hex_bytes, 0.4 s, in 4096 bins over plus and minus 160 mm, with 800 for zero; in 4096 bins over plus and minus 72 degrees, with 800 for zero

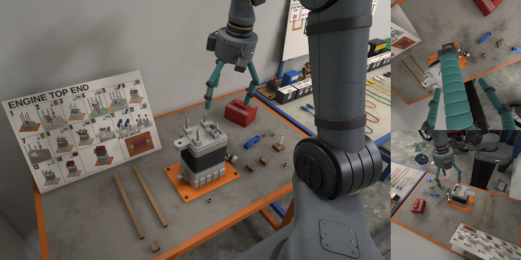R 90 413 635, -10 99 4, 69 4 72, 122. Base. Camera 684, 1 65 76, 100 -2 0

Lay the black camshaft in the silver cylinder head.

7DF9B9A107F685C3450B3800800800
